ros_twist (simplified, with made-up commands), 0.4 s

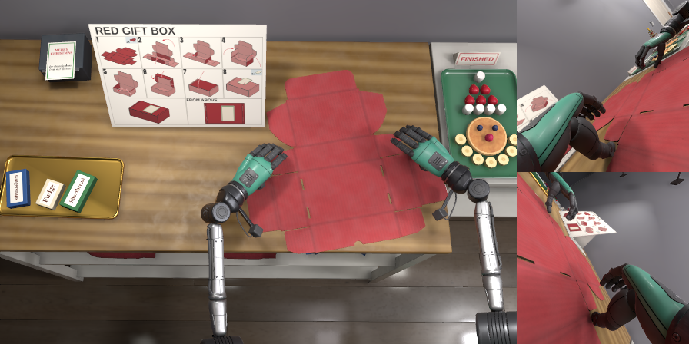R 739 -192 893, 63 29 -72, 38 70 61, 53, tips 12 14 124, 21 82 125, 4 83 125, -12 83 122, -28 85 109. L 697 155 897, 47 -43 -77, -56 53 -64, 58, tips 13 -10 124, 21 -83 125, 4 -83 125, -12 -83 122, -27 -85 109. Base. Camera 268 220 2164, 31 -2 -95, -4 -100 0

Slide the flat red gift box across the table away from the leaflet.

right_twist: {linear: {x: -0.104, y: 0.005, z: -0.001}, angular: {x: 0.16, y: 0.16, z: 0.03}}
right_gripper: {position: 0.061}
right_thumb: {thumb_x: 0.005, thumb_y: -0.004, thumb_z: -0.001}
right_index: {index_x: 0.000, index_y: 0.000, index_z: 0.000}
right_middle: {middle_x: 0.000, middle_y: 0.000, middle_z: 0.000}
right_ring: {ring_x: 0.000, ring_y: 0.000, ring_z: 0.000}
right_little: {little_x: 0.000, little_y: 0.000, little_z: 0.000}
left_twist: {linear: {x: -0.063, y: 0.002, z: 0.001}, angular: {x: 0.00, y: -0.01, z: -0.12}}
left_gripper: {position: 0.067}
left_thumb: {thumb_x: 0.006, thumb_y: -0.003, thumb_z: 0.001}
left_index: {index_x: 0.000, index_y: 0.000, index_z: 0.000}
left_middle: {middle_x: 0.000, middle_y: 0.000, middle_z: 0.000}
left_ring: {ring_x: 0.000, ring_y: 0.000, ring_z: 0.000}
left_little: {little_x: 0.000, little_y: 0.000, little_z: 0.000}
cmd_vel: {linear: {x: 0.000, y: 0.000}, angular: {z: 0.000}}
